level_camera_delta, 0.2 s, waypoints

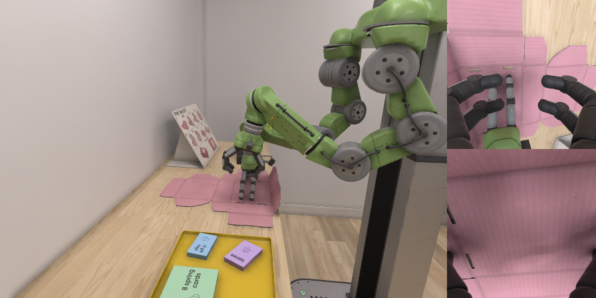R 105 422 946, -1 100 0, -19 0 -98, 126, tips 18 -100 127, 18 102 128, -18 103 128, -18 -102 129. L 57 311 821, -24 97 3, -96 -24 12, 46, tips 18 31 131, 18 -30 130, -18 -30 130, -18 31 131. Base. Camera 418, 0 26 96, 100 -1 0

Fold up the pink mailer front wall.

R545509490500500499500t500499500i500497502m500499500r500502501 L411494537498500489501t500500501i500499500m500500500r500499500 B500500500
